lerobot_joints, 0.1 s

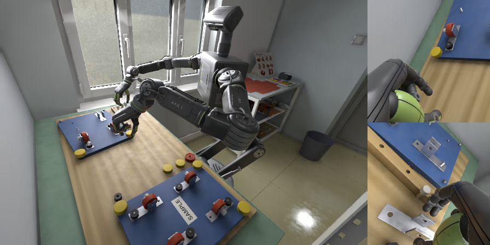R joints 73 46 -82 80 84 -48 -8, 588 -208 53, -1 0 -100, 76 65 0, 43, tips 15 18 124, 24 76 125, 7 76 125, -10 40 66, -21 39 59. L joints 62 75 -53 114 70 -69 29, 477 332 176, 0 0 -100, -99 16 0, 14, tips 15 -26 124, 15 -67 125, 6 -43 74, -9 -40 66, -21 -39 59. Torso joints 341. Base. Camera 364 882 565, -16 -84 -52, -99 14 8
{"right_j1.pos": 73.0, "right_j2.pos": 46.1, "right_j3.pos": -81.8, "right_j4.pos": 80.4, "right_j5.pos": 84.3, "right_j6.pos": -47.5, "right_j7.pos": -8.4, "right_grip.pos": 45, "right_thumb_x.pos": 15.3, "right_thumb_y.pos": 17.8, "right_thumb_z.pos": 124.1, "right_index_x.pos": 23.6, "right_index_y.pos": 75.6, "right_index_z.pos": 125.3, "right_middle_x.pos": 6.8, "right_middle_y.pos": 75.8, "right_middle_z.pos": 125.0, "right_ring_x.pos": -9.9, "right_ring_y.pos": 40.4, "right_ring_z.pos": 66.1, "right_little_x.pos": -21.0, "right_little_y.pos": 39.1, "right_little_z.pos": 59.3, "left_j1.pos": 62.2, "left_j2.pos": 74.8, "left_j3.pos": -53.3, "left_j4.pos": 114.5, "left_j5.pos": 70.0, "left_j6.pos": -68.7, "left_j7.pos": 29.2, "left_grip.pos": 15, "left_thumb_x.pos": 14.6, "left_thumb_y.pos": -26.5, "left_thumb_z.pos": 124.1, "left_index_x.pos": 14.9, "left_index_y.pos": -67.4, "left_index_z.pos": 125.2, "left_middle_x.pos": 6.4, "left_middle_y.pos": -43.4, "left_middle_z.pos": 74.3, "left_ring_x.pos": -9.5, "left_ring_y.pos": -40.2, "left_ring_z.pos": 65.5, "left_little_x.pos": -21.1, "left_little_y.pos": -39.1, "left_little_z.pos": 59.2, "t1.pos": 340.9, "forward.pos": 0.0, "left.pos": 0.0, "turn_left.pos": 0.0}

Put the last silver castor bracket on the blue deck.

{"right_j1.pos": 71.9, "right_j2.pos": 45.7, "right_j3.pos": -81.8, "right_j4.pos": 79.7, "right_j5.pos": 83.9, "right_j6.pos": -46.4, "right_j7.pos": -8.8, "right_grip.pos": 45, "right_thumb_x.pos": 15.5, "right_thumb_y.pos": 17.5, "right_thumb_z.pos": 124.1, "right_index_x.pos": 23.5, "right_index_y.pos": 75.6, "right_index_z.pos": 125.3, "right_middle_x.pos": 6.8, "right_middle_y.pos": 76.0, "right_middle_z.pos": 125.0, "right_ring_x.pos": -9.9, "right_ring_y.pos": 40.4, "right_ring_z.pos": 66.3, "right_little_x.pos": -20.7, "right_little_y.pos": 39.1, "right_little_z.pos": 59.3, "left_j1.pos": 62.2, "left_j2.pos": 74.8, "left_j3.pos": -53.3, "left_j4.pos": 114.5, "left_j5.pos": 70.1, "left_j6.pos": -68.7, "left_j7.pos": 29.2, "left_grip.pos": 15, "left_thumb_x.pos": 13.9, "left_thumb_y.pos": -26.2, "left_thumb_z.pos": 124.0, "left_index_x.pos": 14.4, "left_index_y.pos": -67.6, "left_index_z.pos": 124.9, "left_middle_x.pos": 6.4, "left_middle_y.pos": -43.5, "left_middle_z.pos": 74.5, "left_ring_x.pos": -9.5, "left_ring_y.pos": -40.2, "left_ring_z.pos": 65.6, "left_little_x.pos": -21.4, "left_little_y.pos": -39.1, "left_little_z.pos": 60.1, "t1.pos": 341.0, "forward.pos": 0.0, "left.pos": 0.0, "turn_left.pos": 0.0}
